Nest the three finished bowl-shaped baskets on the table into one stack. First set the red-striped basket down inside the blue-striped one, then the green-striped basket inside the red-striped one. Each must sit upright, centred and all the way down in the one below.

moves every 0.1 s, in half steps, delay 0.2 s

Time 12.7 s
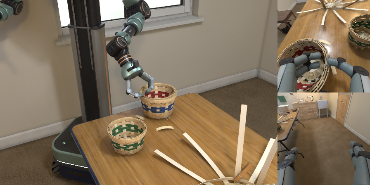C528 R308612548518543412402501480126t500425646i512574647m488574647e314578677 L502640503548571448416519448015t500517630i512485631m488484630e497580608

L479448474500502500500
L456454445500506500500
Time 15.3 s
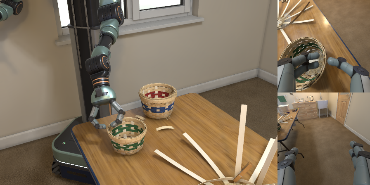C528 R308612548518543412402501480126t500425646i512574647m488574647e314578677 L469647455517575437402521498016t500516630i512483631m488483630e467574567

Lt500497500i500505500m500505500
Lt500496500i500505500m500505500
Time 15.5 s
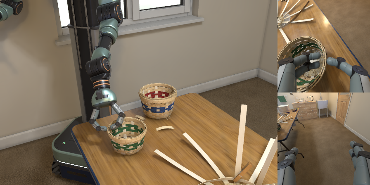C528 R308612548518543412402501480126t500425646i512574647m488574647e314578677 L470648455517575436402521498012t500515630i512486631m488486630e466573565

Lt500496499i500505500m500505500
Lt500500499i500505500m500501500
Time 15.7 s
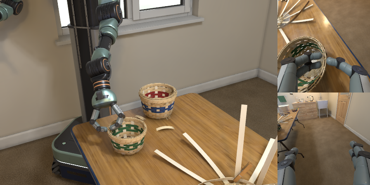C528 R308612548518543412402501480126t500425646i512574647m488574647e314578677 L470648455517575436402521498008t500514630i512489631m488489630e466572565

Lt500497497i500503498m500502498
Lt500490493i500507495m500507495
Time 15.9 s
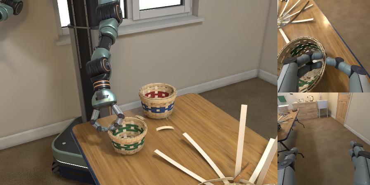C528 R308612548518543412402501480126t500425646i512574647m488574647e314578677 L470648455517575436402521498004t500512630i512491631m488491631e466572565

Lt500484489i500511492m500512492
Lt500484489i500512492m500513492
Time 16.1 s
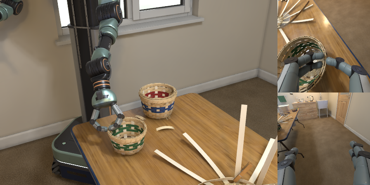C528 R308612548518543412402501480126t500425646i512574647m488574647e314578677 L470648455517575436402521498004t500513630i512493631m488491631e466572565

L502498502t500484489i500513491m500514492
hold
